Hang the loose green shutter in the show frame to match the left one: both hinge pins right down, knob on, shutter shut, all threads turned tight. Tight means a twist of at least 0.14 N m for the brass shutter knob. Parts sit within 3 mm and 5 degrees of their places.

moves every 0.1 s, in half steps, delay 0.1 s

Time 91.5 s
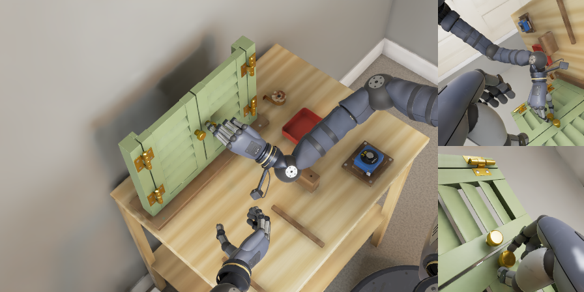C558 R472819463427500568466414463015t516527624i515569625m506545569r490542562l478541555e581813481 L487795382461529588408478466055t515489624i521418625m504418625r487417621l472416609e526786269

Rt485505500i514495500
Rt486507500i512494500
Rt495509500i505492500
Rt504512499i497489498
Rt511515498i493485496
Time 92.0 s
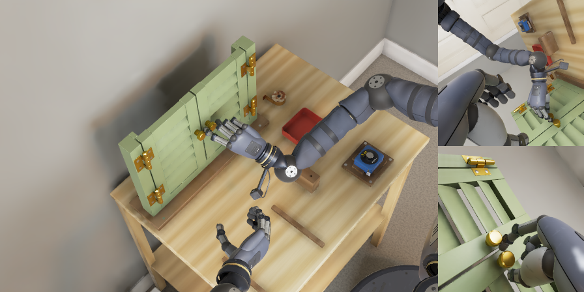C558 R472819463427500568466414463004t500534624i530562625m506545569r490542562l478541555e581813481 L487795382461529588408478466055t515489624i521418625m504418625r487417621l472416609e526786269

Rt513510499
Ri494489496
Rt513509498
Rt513510497i494489495
Rt513511496i494488495
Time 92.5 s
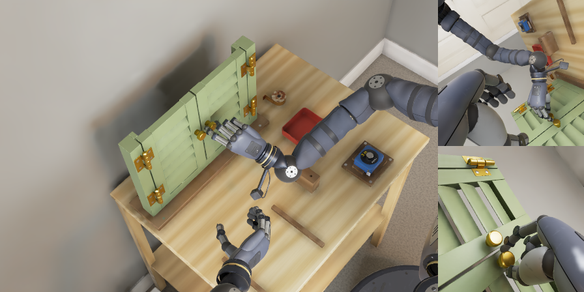C558 R472819463427500568466414463003t504536624i526562626m506545569r490542562l478541555e581813481 L487795382461529588408478466055t515489624i521418625m504418625r487417621l472416609e526786269

Rt513512496i494487495
Rt513513495i494486495
hold
Rt511515494i497485495
Rt504500500i497500500
